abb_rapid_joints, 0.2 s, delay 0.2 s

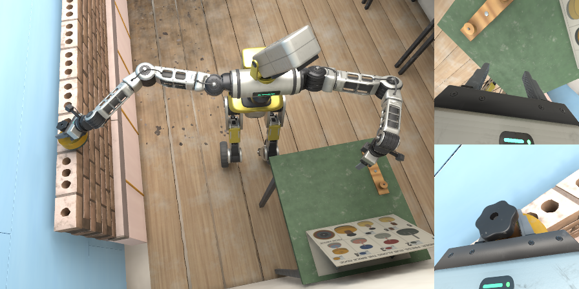R joints 61 106 -69 63 -138 50 92, 198 -907 260, 1 -90 -43, -93 14 -33, 40. L joints 108 75 -94 101 -83 102 -106, 401 400 201, -1 0 -100, 74 -67 -1, 72. Torso joints 417. Base. Camera 783 -217 1401, -39 -1 -92, 6 100 -3
T_ROB_R: MoveAbsJ [61.0,106.3,-69.2,62.8,-138.4,50.4,92.1], vmax, fine, tool0;
T_ROB_R: g_MoveTo 39.8;
T_ROB_L: MoveAbsJ [107.8,75.2,-94.3,101.1,-83.0,102.2,-105.9], vmax, fine, tool0;
T_ROB_L: g_MoveTo 72.1;
Set_torso [417.3];
Set_base [0.0,0.0,0.0];

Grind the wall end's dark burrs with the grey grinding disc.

T_ROB_R: MoveAbsJ [60.4,97.6,-64.0,49.8,-138.8,46.5,86.2], vmax, fine, tool0;
T_ROB_R: g_MoveTo 28.0;
T_ROB_L: MoveAbsJ [107.9,75.0,-94.2,101.3,-83.0,102.3,-105.5], vmax, fine, tool0;
Set_base [0.1,-0.6,0.0];
